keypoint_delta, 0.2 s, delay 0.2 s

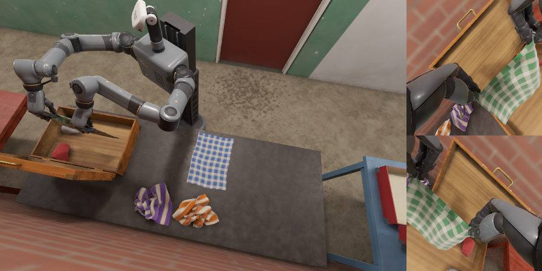R -702 826 452, 0 100 -1, -13 -1 -99, 0, tips 17 39 123, 24 51 125, 6 50 125, -13 47 121. L -519 827 392, 0 100 0, 46 0 89, 0, tips 14 -40 124, 24 -52 125, 6 -51 125, -13 -48 121. Base. Camera 1999, 2 92 39, 100 -3 0

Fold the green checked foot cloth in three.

R499498500500499499500499499t506540476i498474486m500488493r499501500 L500497498500500499500500499t509458475i498526486m500514492r500500500 B500500500
